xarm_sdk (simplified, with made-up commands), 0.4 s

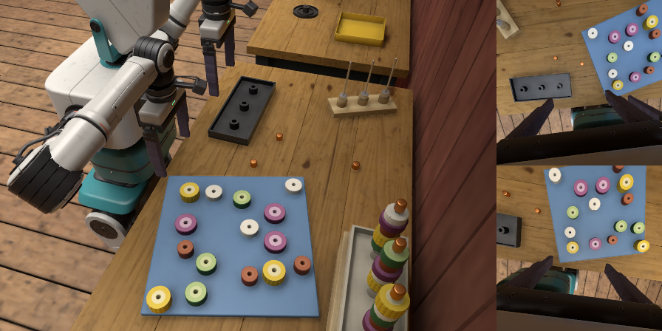R 262 -157 219, 0 0 -100, 0 -100 0, 128. L 310 76 289, 1 0 -100, 2 -100 0, 128. Base. Camera 617 -733 870, -19 65 -73, 96 28 0
right.set_servo_cartesian([261.6, -156.5, 218.8, -180.0, -0.1, 0.0])
right.set_gripper_position(850)
left.set_servo_cartesian([309.7, 75.9, 289.3, -179.8, -0.8, 1.2])
left.set_gripper_position(850)
base.move(0.0, 0.0, 0.0)

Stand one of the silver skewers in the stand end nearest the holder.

right.set_servo_cartesian([261.8, -156.1, 218.8, -180.0, 0.0, 0.0])
left.set_servo_cartesian([366.4, 142.0, 253.6, -179.2, -4.4, 6.2])
left.set_gripper_position(371)
base.move(0.1, 0.1, 0.0)
